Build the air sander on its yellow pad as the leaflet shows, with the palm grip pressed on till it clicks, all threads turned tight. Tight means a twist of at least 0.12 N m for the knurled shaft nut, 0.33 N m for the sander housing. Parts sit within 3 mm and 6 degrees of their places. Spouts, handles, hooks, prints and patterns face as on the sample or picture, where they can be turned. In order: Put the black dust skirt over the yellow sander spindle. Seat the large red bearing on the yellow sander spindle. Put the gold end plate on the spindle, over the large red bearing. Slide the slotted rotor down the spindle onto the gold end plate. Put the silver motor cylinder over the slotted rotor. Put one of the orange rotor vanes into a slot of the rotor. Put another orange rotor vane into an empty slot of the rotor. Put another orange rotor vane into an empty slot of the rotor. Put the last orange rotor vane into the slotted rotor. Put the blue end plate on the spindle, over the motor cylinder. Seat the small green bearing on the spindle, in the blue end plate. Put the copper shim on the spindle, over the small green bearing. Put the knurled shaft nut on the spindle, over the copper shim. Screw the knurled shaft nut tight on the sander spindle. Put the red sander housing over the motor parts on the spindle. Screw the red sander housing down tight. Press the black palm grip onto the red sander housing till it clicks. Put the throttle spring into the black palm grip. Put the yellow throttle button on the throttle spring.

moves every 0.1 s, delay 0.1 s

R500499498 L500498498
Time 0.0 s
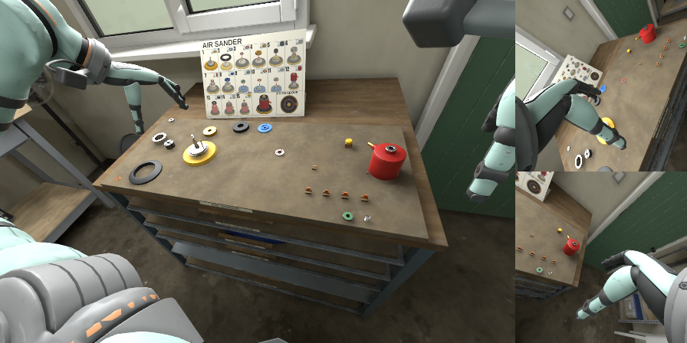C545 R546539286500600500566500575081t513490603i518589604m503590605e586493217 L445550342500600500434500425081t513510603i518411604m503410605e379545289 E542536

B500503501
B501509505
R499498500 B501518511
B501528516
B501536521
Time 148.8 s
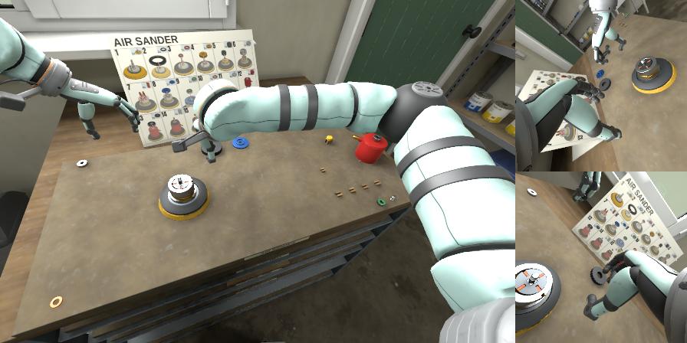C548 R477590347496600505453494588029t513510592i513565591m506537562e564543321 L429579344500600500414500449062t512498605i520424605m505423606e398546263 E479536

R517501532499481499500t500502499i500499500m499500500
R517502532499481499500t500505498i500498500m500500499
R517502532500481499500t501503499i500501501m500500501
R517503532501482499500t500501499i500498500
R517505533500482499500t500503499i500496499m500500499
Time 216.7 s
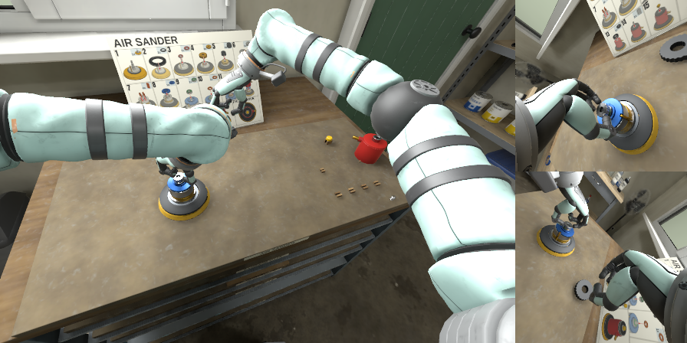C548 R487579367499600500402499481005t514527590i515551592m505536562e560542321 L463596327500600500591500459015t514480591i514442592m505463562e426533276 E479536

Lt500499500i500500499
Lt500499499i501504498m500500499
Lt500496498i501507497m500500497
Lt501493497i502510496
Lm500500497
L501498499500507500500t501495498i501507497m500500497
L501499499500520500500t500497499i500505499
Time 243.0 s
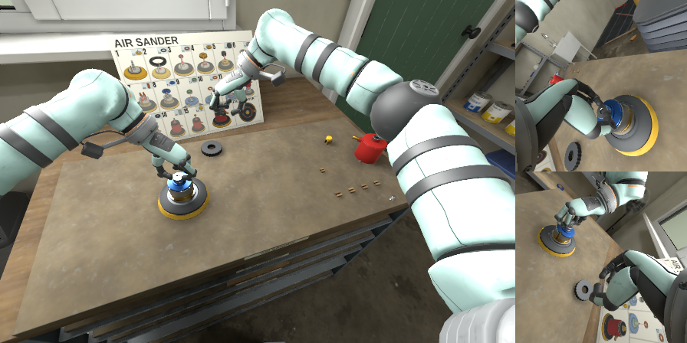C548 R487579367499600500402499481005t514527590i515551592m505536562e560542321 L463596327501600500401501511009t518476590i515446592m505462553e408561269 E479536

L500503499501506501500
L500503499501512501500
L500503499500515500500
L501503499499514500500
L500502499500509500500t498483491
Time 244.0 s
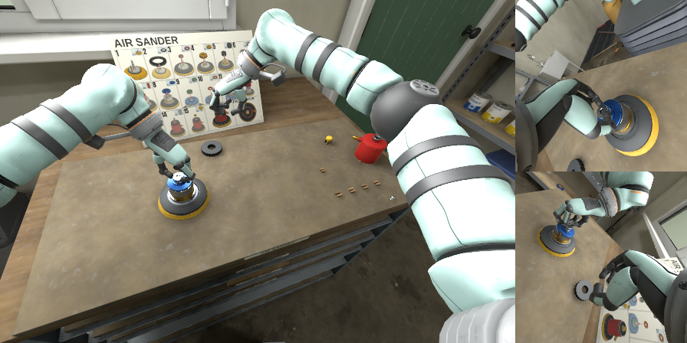C548 R487579367499600500402499481005t514527590i515551592m505536562e560542321 L463596327501600500406500533009t518476590i515446592m505462553e413560272 E479536

Lt500502500i500499500
L500499499t500502500i500497500
Lt500503500i500497500
Lt499506501i500494500m500500501
Lt497504500i499495500m500501505
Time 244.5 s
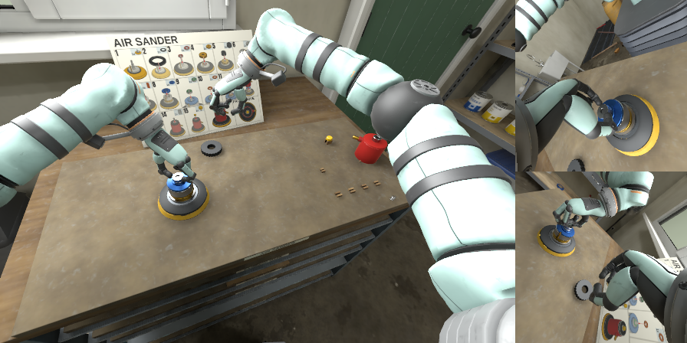C548 R487579366499600500402499481005t514527590i515551592m505536562e560542321 L463596327500600500406500533013t518479591i515444592m505462553e413560271 E479536

Lm500501506
Lt497500500m500501506
Lt498500500m500500504
Lm500500503
hold
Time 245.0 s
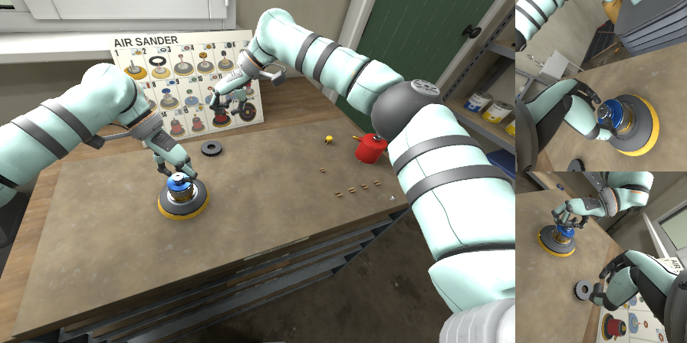C548 R487579366499600500402499481005t514527590i515551592m505536562e560542321 L463596327500600500406500533019t514483591i514439592m505464560e413560271 E479536

hold
Lt500498499i500502499
Lt500493498i501506498m500500499
L499499498500492500500t500497499i500503499m499500500
L499499499500478500500t500500501i500499501m500500501
L499499499500465500500m500500501
L498499499500455500500t500502501
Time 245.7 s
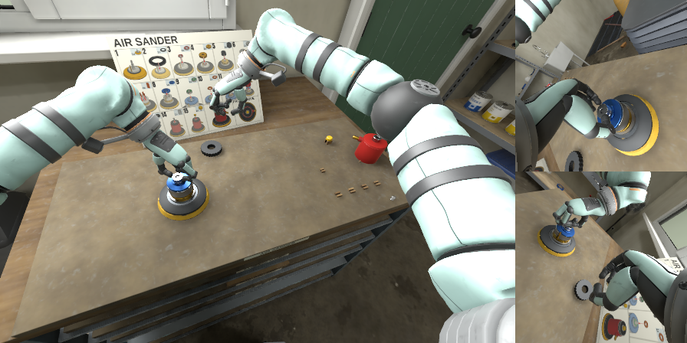C548 R487579366499600500402499481005t514527590i515551592m505536562e560542321 L463596327500600500402500518013t514479590i514442591m505464562e409561269 E479536

L499498499500454500500t500501500
L500498499500460499500
L500499499501473499500
L500499499501488499500
hold
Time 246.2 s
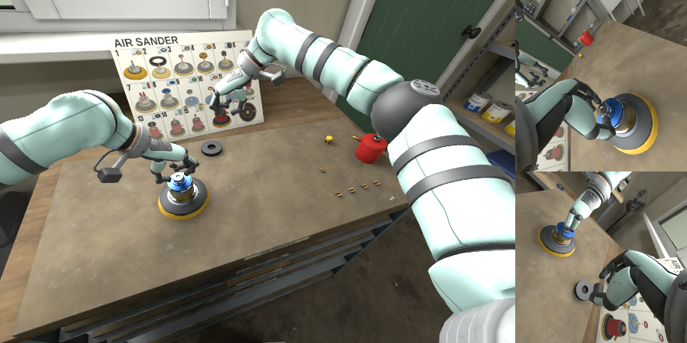C548 R487579367499600500402499481005t514527590i515551592m505536562e560542321 L463597328500600500415500447016t514481591i514441592m505464562e396560260 E479536

hold
hold
L500498498t501495500i501505500
hold
Li500505500
Lt500498500i499500500
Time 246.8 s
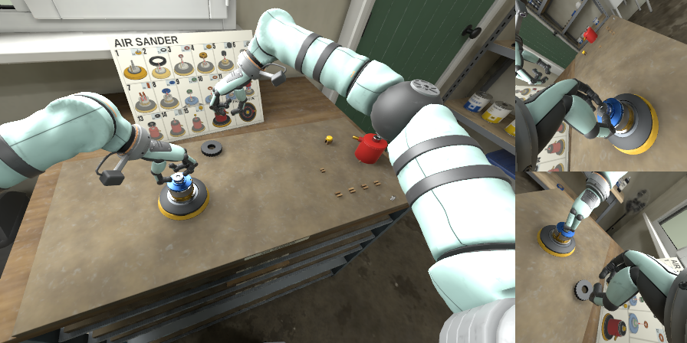C548 R487579366499600500402499481005t514527590i515551592m505536562e560542321 L463596327501600501416501445011t514478591i515444592m505464562e396560260 E479536

Lt500501500i500501500
Lt500497498i501507497m500500499
Lt501489495i503514493m500500497
Lt502484492i504518490
Lm500500497
Lt502483492i504518490m500500497
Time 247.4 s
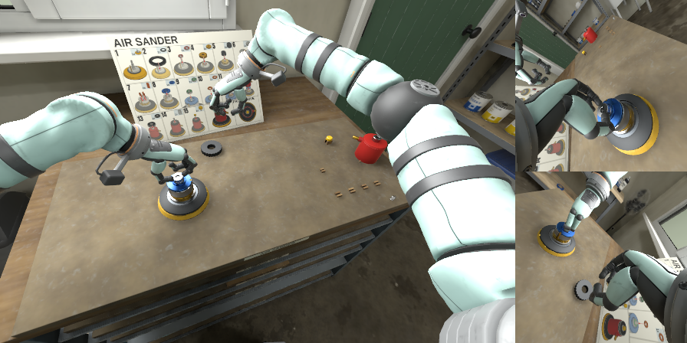C548 R487579366499600500402499481005t514527590i515551592m505536562e560542321 L463596327500600500416501445009t515476590i514445592m505464560e396560260 E479536

L500499499500506500500
L500500499500516500500i504519489m500500497
L500501499500526500500
L500502499500534501500
L500502498500535500500m500500498
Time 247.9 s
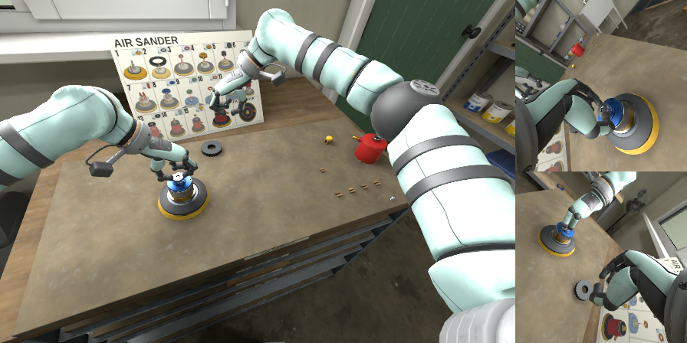C548 R487579367499600500402499481005t514527590i515551592m505536562e560542321 L463596328500600500404500472008t516475590i515445592m505464556e399561262 E479536

L500502498500531500500
L500502499500522500500
L500502499500510500500t500483492m500499499
L500502498
hold
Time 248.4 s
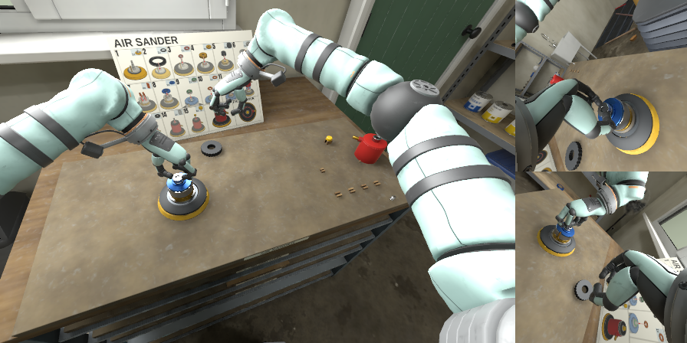C548 R487579367499600500402499481005t514527590i515551592m505536562e560542321 L463597328501600500401501512009t517476590i514446592m505463554e408561269 E479536

hold
L500502498500506500500
L500502498500512500500
L500502498500515501500
L500502498500514501500
L500502498500509500500
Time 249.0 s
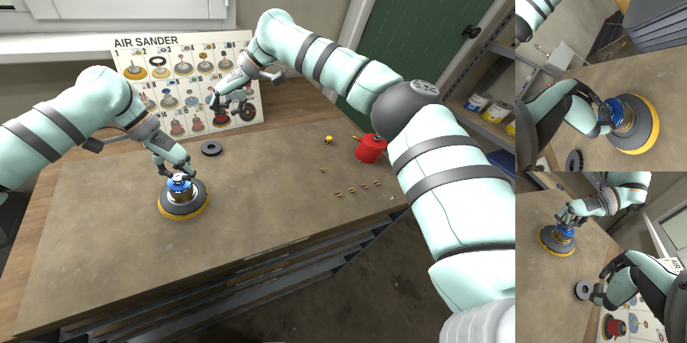C548 R487579367499600500402499481005t514527590i515551592m505536562e560542321 L463597328500600500403500526009t517476590i514446592m505463553e411560271 E479536

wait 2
L499500498t498487494i503515492
L499499498t499496498i501505498
Lt500501500i500499500
Lt500502500
Lt500502500i500498500
Lt500503500i500498500
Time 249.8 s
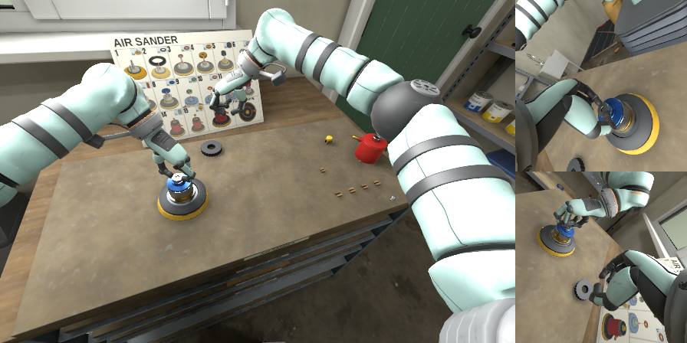C548 R487579366499600500402499481005t514527590i515551592m505536562e560542321 L463597327500600500406500533011t518477590i514444592m505463553e413560272 E479536

L500498499t499505500i499494499m500500501
Lt498504500m500501505
Lt497503500m500500505
Lt498500500i500501500m500500505
Lt498499500m500500504
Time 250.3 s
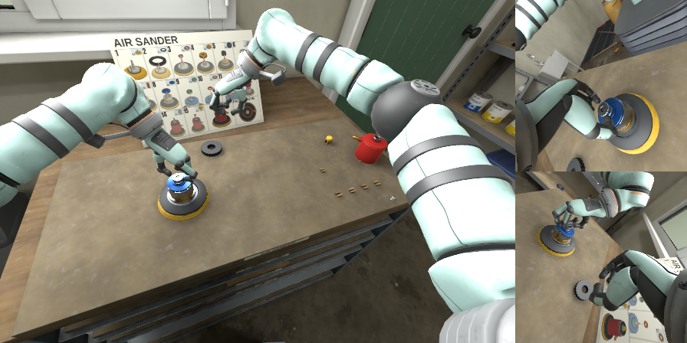C548 R487579366499600500402499481005t514527590i515551592m505536562e560542321 L463596328500600500406500533019t515482590i514438591m505463558e414560272 E479536

L500499498500498500500m500500504
L499499498500486500500
L499499498500471500500
L499498497500459500500
L498498497500453500500
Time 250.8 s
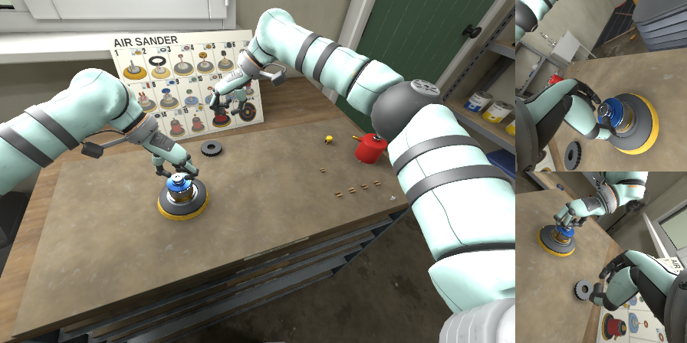C548 R487579366499600500402499481005t514527590i515551592m505536562e560542321 L463597327499600500400499503017t514481590i514440591m505463562e408561268 E479536

L499499498501457499500
L500498498501465499500
L500498498500480499500
L500499499
hold
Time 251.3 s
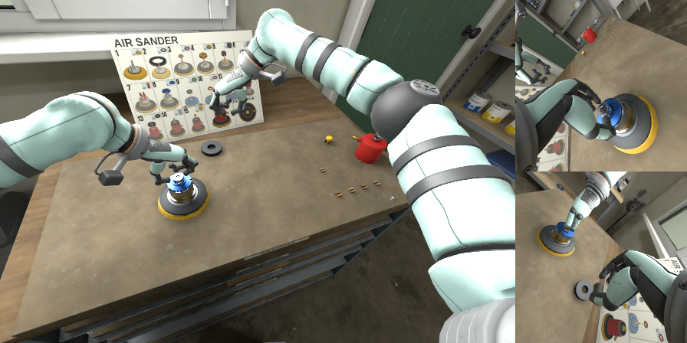C548 R487579367499600500402499481005t514527590i515551592m505536562e560542321 L463596327500600500417500445017t514481590i514440591m505463562e396559260 E479536

hold
Lt500498500i500503500
Lt501496500i501505500
hold
Lt500497500
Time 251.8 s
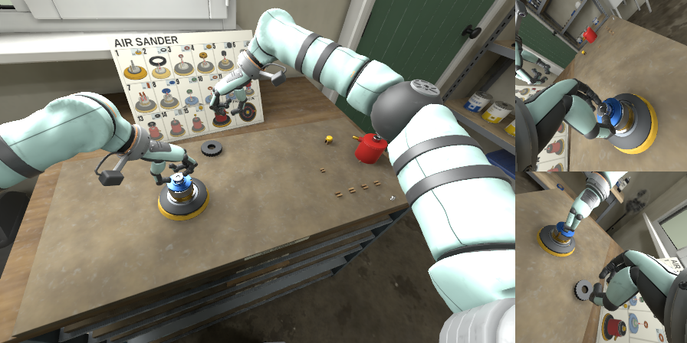C548 R487579366499600500402499481005t514527590i515551592m505536562e560542321 L463597327500600500416500445013t514478590i514443592m505463562e396559260 E479536

Lt500498500i500499500
Lt500498500
Lt500498500
Lt500497500
Lt500501500i500501500
Lt500495498i501507497m500500499
Lt501488494i502514493m500500497
Lt502484491i503517491
Li503516492m500500497
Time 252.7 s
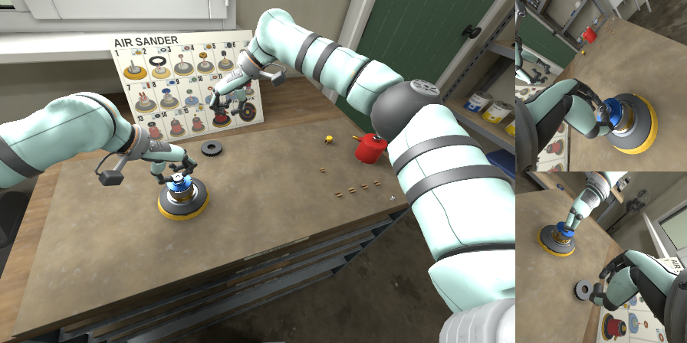C548 R487579366499600500402499481005t514527590i515551592m505536562e560542321 L463597327500600500416500445009t514475590i514444591m505463560e396559260 E479536

Lt502483491m500500497
L500499499500501500500
L500499499500511500500i503517491m500500497
L500500499500522500500
L501501499500530500500
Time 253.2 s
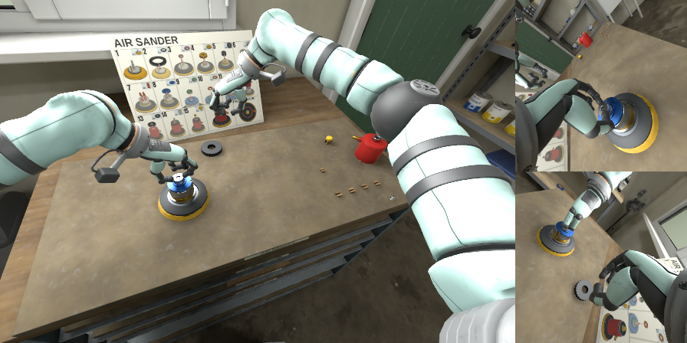C548 R487579367500600500402499481005t514527590i515551592m505536562e560542321 L463597327500600500410500455008t517474590i520444592m505463556e397560260 E479536

L500502499500536500500m500500498
L500502499501534500500
L500501501501527500500
L500501501500516500500t501484492m500499498
Lt500484492i492513493
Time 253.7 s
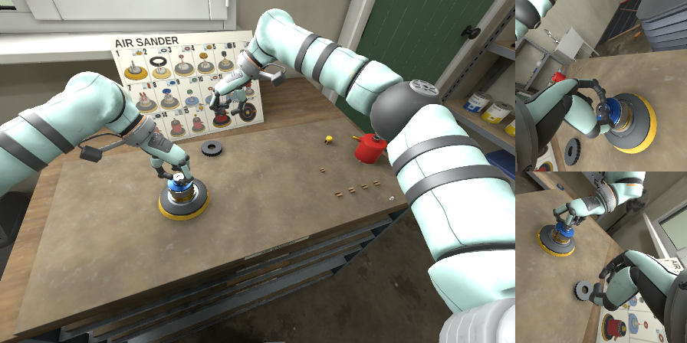C548 R487579367500600500402500481005t514527590i515551592m505536562e560542322 L462597327501600500400501509000t516470588i523451589m505463554e406562268 E479536

Lt501489495i497506499
L502498498500500501500t501494498i498505500
L501498499t500508504i498494505m500501507
hold
Lt500506503
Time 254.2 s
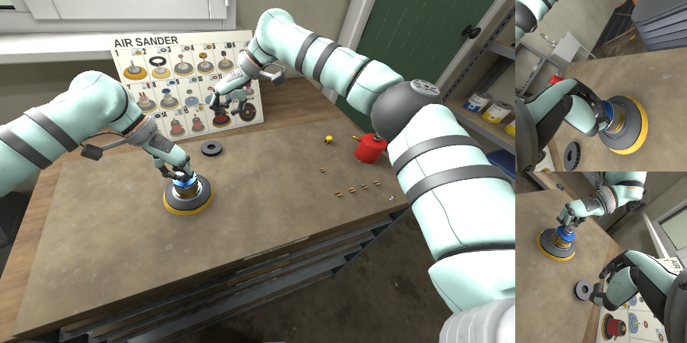C548 R487579367499600500402499481005t514527590i515551592m505536562e560542321 L463597327500600500401500512000t515467589i516454590m505463556e407562268 E479536

Lt500508501i499490501
Lt499511500i498484500m500500502
Lt499510500i498484499
Li499493499m500500503
Li500501500
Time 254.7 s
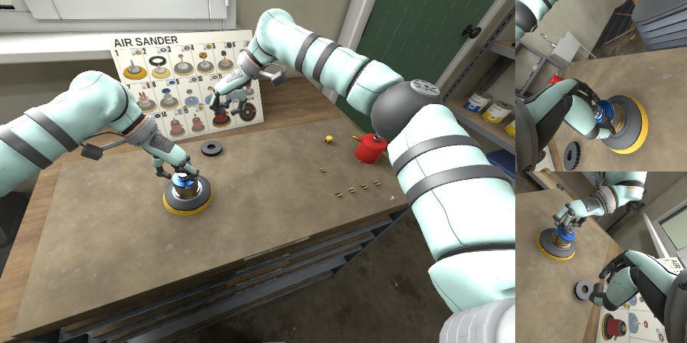C548 R487579366499600500402499481005t514527590i515551592m505536562e560542321 L463597327500600500401500511019t514481590i513436591m505463561e407561268 E479536

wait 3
Li500501500
hold
L500498499
L501494500500495500500
L502490501500490500500
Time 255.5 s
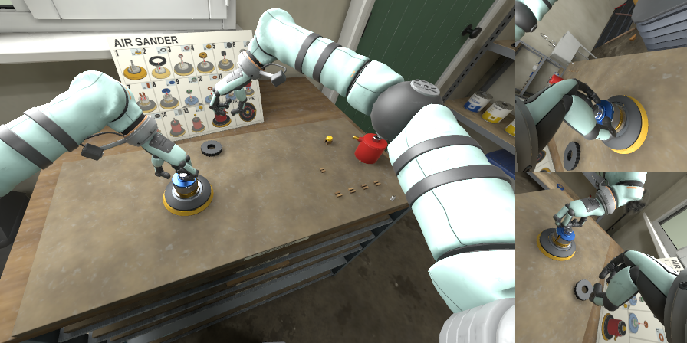C548 R487579366499600500402499481005t514527590i515551592m505536562e560542321 L463597327500600500401500511019t514482591i514439591m505463562e408561268 E479536

L503489502500487500500
L503490503500486500500
L503490503501487500500
L503491503501488500500
L502494501500492500500
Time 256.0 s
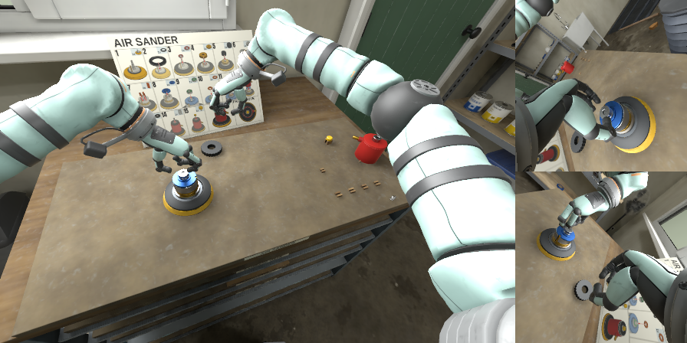C548 R487579366499600500402499481005t514527590i515551592m505536562e560542321 L464592329500600500401500488019t514482591i514439591m505463562e405559267 E479536

hold
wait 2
Lt500500501i500499502
Lt501504507i500493509m499500510
Lt500514513i501483513m499491528
Lt502524512i503477510m499467539
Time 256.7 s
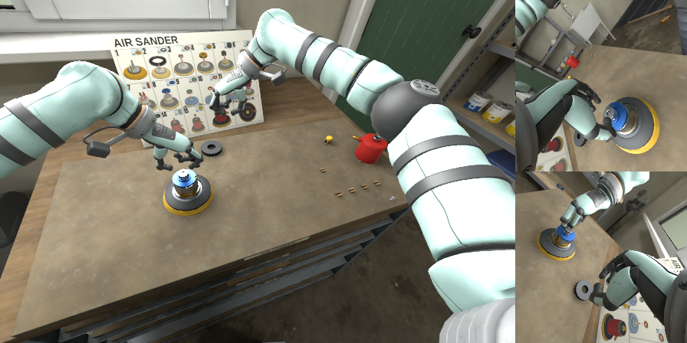C548 R487579366499600500402499481005t514527590i515551592m505536562e560542321 L465591330500600500402500481021t514483593i513436595m505464565e404558266 E479536

Lt499522505i506482503m501450530
Li503491500m501459514
Lt498506498i503497499m501476501
Lt499503499m501491499
Li502499500
